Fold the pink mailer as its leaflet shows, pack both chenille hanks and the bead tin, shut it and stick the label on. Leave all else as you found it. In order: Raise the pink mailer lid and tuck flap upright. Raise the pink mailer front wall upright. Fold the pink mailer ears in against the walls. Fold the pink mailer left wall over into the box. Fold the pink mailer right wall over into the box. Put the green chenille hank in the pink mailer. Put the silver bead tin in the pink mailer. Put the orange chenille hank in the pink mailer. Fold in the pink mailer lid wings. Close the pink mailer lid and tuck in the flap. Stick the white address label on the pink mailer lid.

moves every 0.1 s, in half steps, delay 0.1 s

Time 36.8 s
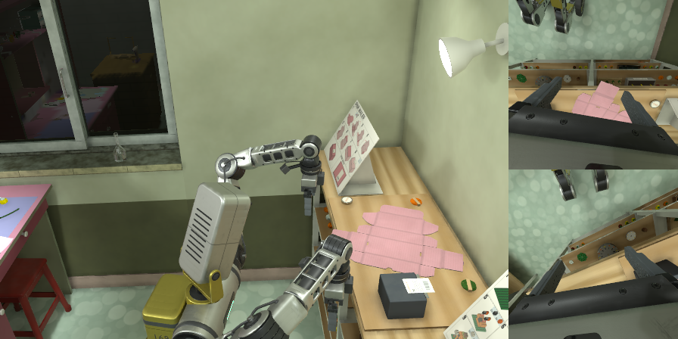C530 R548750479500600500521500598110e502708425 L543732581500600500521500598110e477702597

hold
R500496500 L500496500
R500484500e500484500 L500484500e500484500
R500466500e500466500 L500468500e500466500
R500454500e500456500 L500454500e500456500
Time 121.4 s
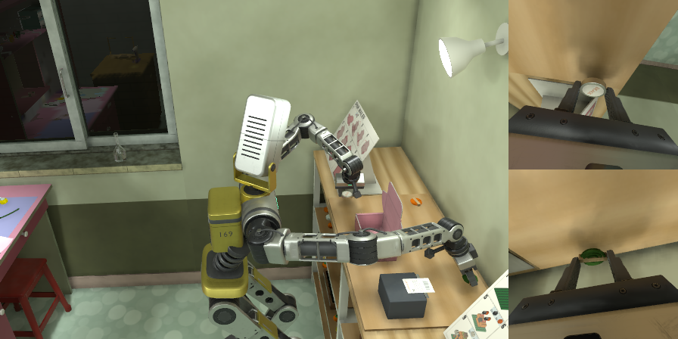C530 R665773532545589501498500600050e572721509 L589773657503589545400500508045e548710691

L511454470500530500500e497474487
L514476458500536500500e504478480
L516490451500538500500
L515492450500540500500
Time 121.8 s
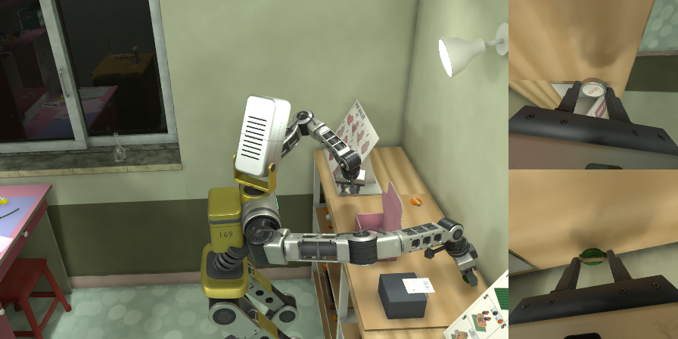C530 R665773531545589501498500600050e572721509 L592765650514589543405500532045e548705688

L515494450500540500500
L516494449499540498500
L515494450500538500500
L515494450500538500500
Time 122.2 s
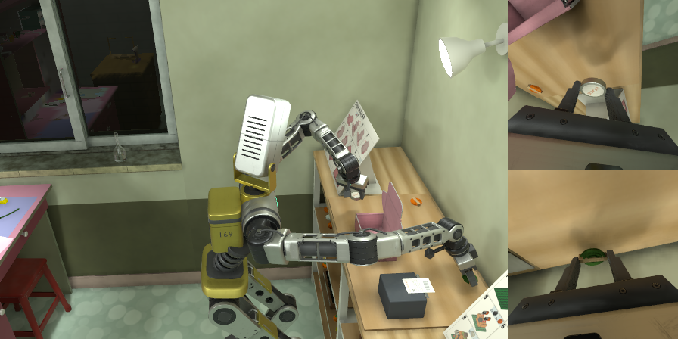C530 R665773531545589501498500600050e572721509 L595764639527589537419500558045e551704684

L515494450500538500500
L516494449498540501500
L516494449498538501500
L513494448499538498500
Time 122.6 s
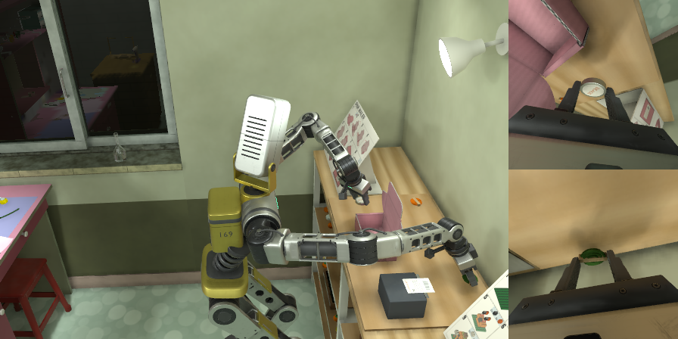C530 R665773531545589501498500600050e572721509 L598762628535589528439500579045e553704680

L513492448499540498500
L513492448500540500500
L513494448500538500500
L512494447500538500500e508498482
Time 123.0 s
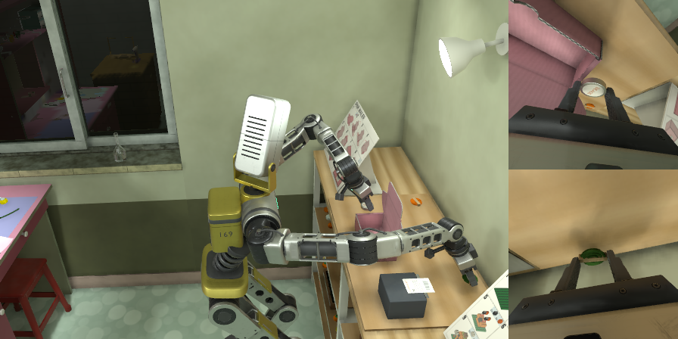C530 R665773532545589501498500600050e572721509 L601761616542589516465500593045e555704676

L512496447500540500500e508498482
L512500447499538498500
L512520441499528498500
L512544441500518500500
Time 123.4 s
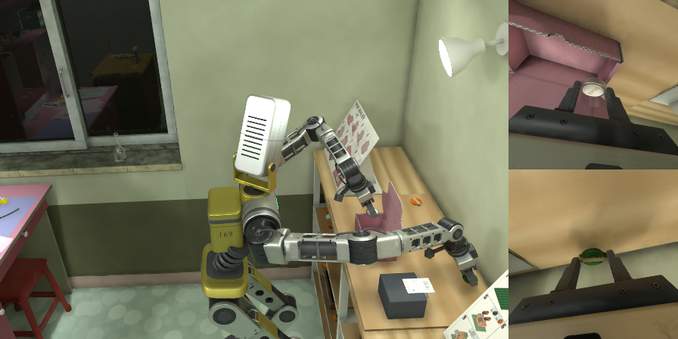C530 R665773532545589501498500600050e572721509 L604760605545589504492500600045e558704672

L508574458500510500500
L504592480
L502572496
L499538498500500500516
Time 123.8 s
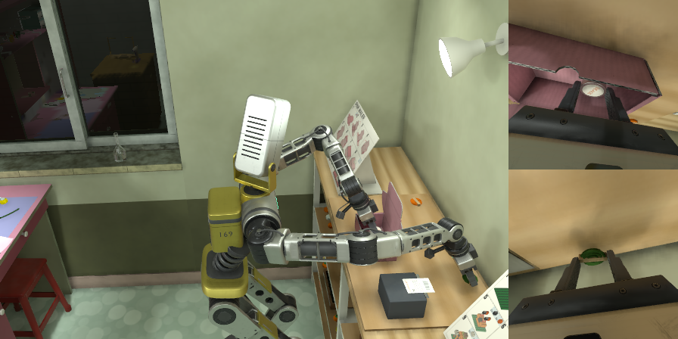C530 R665773532545589501498500600050e572721509 L605777597545589501498500600045e563711666

L497514500
hold
hold
R498494501 L500496500
